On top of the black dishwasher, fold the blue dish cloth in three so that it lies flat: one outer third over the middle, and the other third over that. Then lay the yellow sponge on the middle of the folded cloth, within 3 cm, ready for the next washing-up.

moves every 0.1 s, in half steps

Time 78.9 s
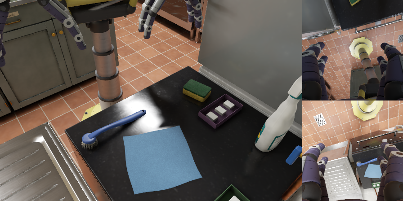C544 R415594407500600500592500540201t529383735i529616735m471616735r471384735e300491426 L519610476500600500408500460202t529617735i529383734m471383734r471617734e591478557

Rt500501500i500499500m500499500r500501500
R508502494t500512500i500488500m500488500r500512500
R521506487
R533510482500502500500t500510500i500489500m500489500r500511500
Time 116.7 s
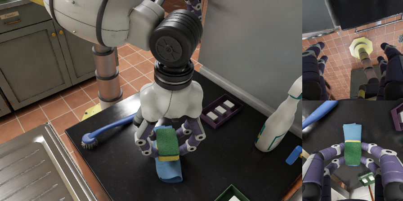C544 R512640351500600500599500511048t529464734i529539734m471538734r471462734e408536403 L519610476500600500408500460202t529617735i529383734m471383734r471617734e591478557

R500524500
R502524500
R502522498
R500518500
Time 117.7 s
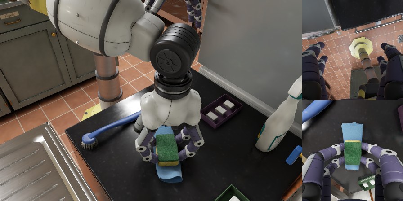C544 R512646351500600499599500512049t529464734i529539734m471538734r471462734e408539402 L519610476500600500408500460202t529617735i529383734m471383734r471617734e591478557

Rt500484500i500513500m500514500r500486500
Rt500483500i500515500m500516500r500485500
Rt500487500i500512500m500513500r500487500
Rt500495500i500506500m500506500r500494500
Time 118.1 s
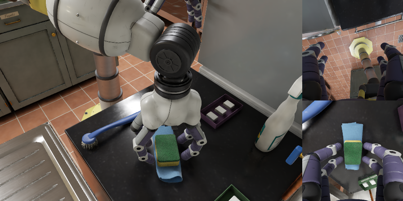C544 R512646351500600499599500512078t529448734i529552734m471552734r471449734e408539402 L519610476500600500408500460202t529617735i529383734m471383734r471617734e591478557

Ri500502500
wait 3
R500496500
R500492500
R500482500
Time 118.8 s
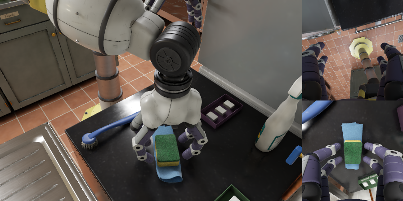C544 R512645351500600499599500512084t529445734i529555734m471555734r471445734e408539402 L519610476500600500408500460202t529617735i529383734m471383734r471617734e591478557

R500468502
R500452506
R497440512
R497432520
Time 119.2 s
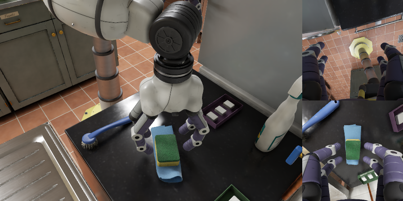C544 R511634352500600499599500512084t529445734i529555734m471555734r471445734e406533403 L519610476500600500408500460202t529617735i529383734m471383734r471617734e591478557

R498424530502502500500
R496424540e489446519
R493426546502500502500
R493428556
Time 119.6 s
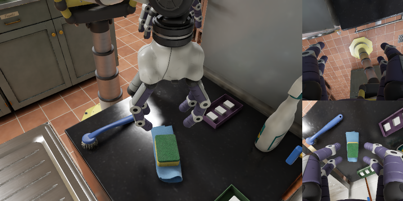C544 R511618362500600499599500512084t529445734i529555734m471555734r471445734e403521407 L519610476500600500408500460202t529617735i529383734m471383734r471617734e591479557

R492434564
R492442564
R493450560
R496466542
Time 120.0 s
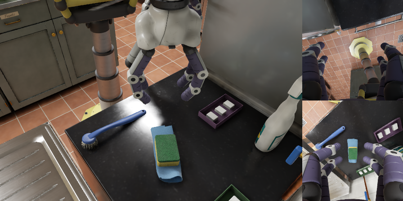C544 R509606375500600498599500512084t529445734i529555734m471555734r471445734e398510411 L519610477500600500408500460202t529617735i529383734m471383734r471617734e591479557

R497486518
hold
hold
hold
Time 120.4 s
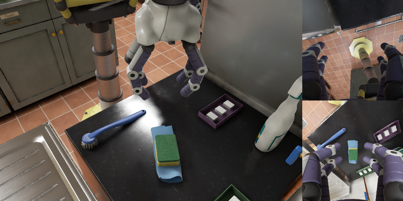C544 R509605376500600500599500512084t529445734i529555734m471555734r471445734e397509412 L519610476500600500408500460202t529617735i529383734m471383734r471617734e591478557

hold
hold
hold
hold
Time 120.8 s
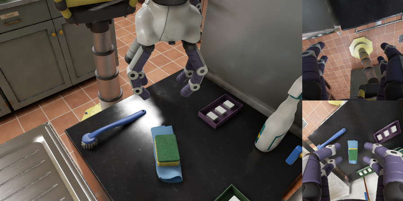C544 R509605376500600500599500512084t529445734i529555734m471555734r471445734e397509412 L519610476500600500408500460202t529617735i529383734m471383734r471617734e591478557

hold
hold
hold
hold
